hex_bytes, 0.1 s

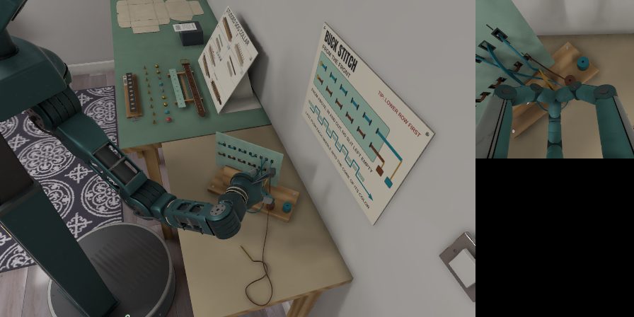R 102 776 580, 47 71 53, 4 58 -81, 1, tips 0 -8 136, 9 5 137, -7 4 136. Base. Camera 889, 3 74 67, 100 -4 0

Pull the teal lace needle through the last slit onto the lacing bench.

7AD87B83176C7E58BBFFF800800800800800800800800800800800800
